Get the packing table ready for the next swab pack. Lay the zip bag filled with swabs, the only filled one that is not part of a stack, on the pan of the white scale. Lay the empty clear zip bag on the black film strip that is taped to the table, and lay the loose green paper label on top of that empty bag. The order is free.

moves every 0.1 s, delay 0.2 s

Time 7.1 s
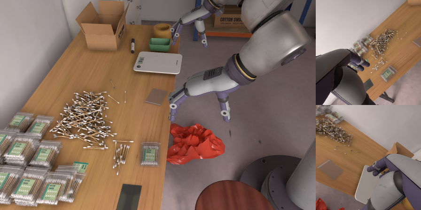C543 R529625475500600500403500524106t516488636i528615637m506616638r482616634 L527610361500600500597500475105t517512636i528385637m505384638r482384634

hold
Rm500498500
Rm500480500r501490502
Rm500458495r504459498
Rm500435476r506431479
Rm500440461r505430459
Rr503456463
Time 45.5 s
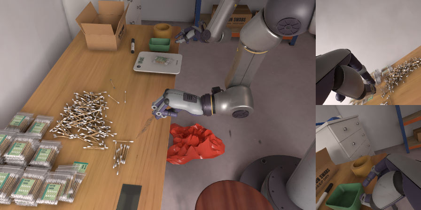C543 R522660546414550508510500600000t517535636i524567638m506537598r489530588 L499641392433574507574567492000t517458638i523444638m506465592r489472571

L494504486500497500500
L488508473500494499500
L484512463500493498500m500501495
L481514456500491499500
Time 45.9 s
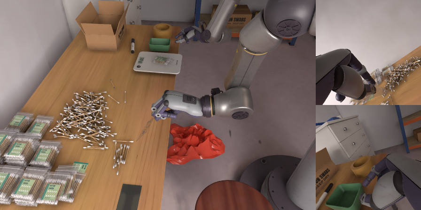C543 R522660546414550508510500600000t517535636i524567638m505537598r489530588 L498642389433574506574567493000t517458638i523444638m506466590r489472571

L481514455499491499500
L481514455499491499500m500501495
L481514455500491500500
L481514454500491501500m500501495
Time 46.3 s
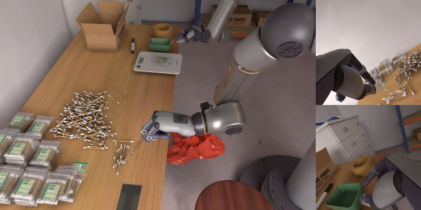C543 R522660546414550508510500600000t517535636i524567638m505537598r489530588 L491648371435576497576565502000t516458638i523444638m505466589r489472571

L481513456500492502500m500501495
L483515461500493502500m500501495
L490520474500495501500m500501495
L497522487500497501500m500501495
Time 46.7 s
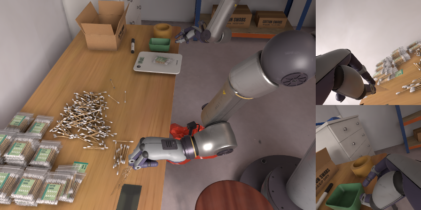C543 R522660546414550508510500600000t517535636i524567638m505537598r489530588 L482654350435575489574566512000t516458638i523444638m506466588r489472571

L503521495m500501495
L507518499m500501495
L509515500m500501495
L509511499m500501495
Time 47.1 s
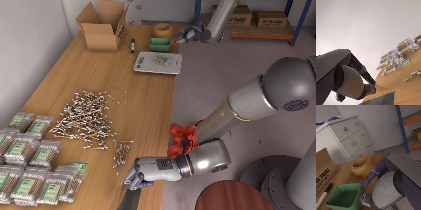C543 R522660546414550508510500600000t517535636i524567638m506537598r489530588 L480663342435574485572567516000t516458638i523444638m505466585r489472571

L505505499
Lm500501496
Lm500501496
hold
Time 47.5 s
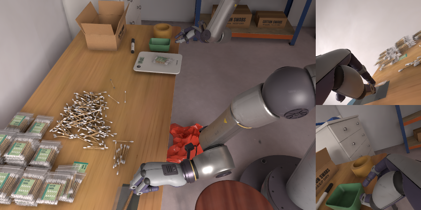C543 R522660546414550508510500600000t517535636i524567638m506537598r489530588 L484667342434574485572567516000t516458638i523444638m505467583r489472571

Lm500501496
hold
hold
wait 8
L502501498
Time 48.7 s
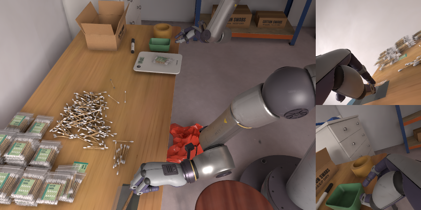C543 R522660546414550508510500600000t517535636i524567638m506537598r489530588 L484667342434574485572567516000t516458638i523444638m506467582r489472571

L504501497
L504500496
L503499497
L502500498
